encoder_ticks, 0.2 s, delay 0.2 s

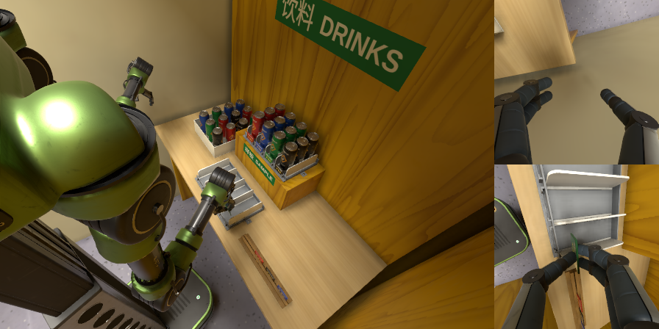R joints -17 -11 112 13 -111 36, 405 -123 122, 41 -5 -91, 87 -28 41, 0, tips 0 -8 145, 12 7 146, -12 7 146. L joints 34 26 78 -41 -103 -73, 516 601 212, 19 18 -97, -82 58 -5, 72, tips 0 45 146, 12 -44 146, -12 -44 147. Torso joints 813. Base. Camera 45 -471 1010, 52 38 -77, 65 -76 6
1854,1918,3322,2191,780,2456,0,0,-8,145,12,7,146,-12,7,146,2430,2344,2939,1587,876,1218,72,0,45,146,12,-44,146,-12,-44,147,813,0,0,2048

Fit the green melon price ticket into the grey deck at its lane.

1742,2021,3197,2259,779,2585,0,0,7,137,12,-4,141,-12,-6,140,2431,2343,2941,1587,876,1217,73,0,45,146,12,-44,146,-12,-44,146,813,0,0,2048
